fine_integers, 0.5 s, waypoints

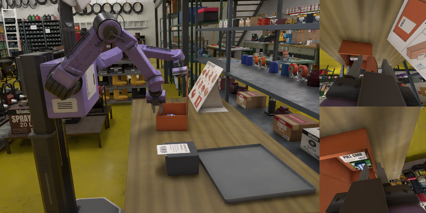R 454 21 92, 6 50 -87, -99 12 0, 26. L 616 268 157, 8 -54 -84, 99 -5 13, 56. Base. Camera 427 -1260 486, 3 96 -28, 100 -4 -3
45386,2135,9242,-17917,20313,4806,2569,61648,26758,15665,19347,17725,-4381,5623,0,0,0

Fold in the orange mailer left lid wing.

45466,2792,7048,-17884,20283,4812,2569,68246,26143,16729,18179,17266,-4590,5623,3,0,7
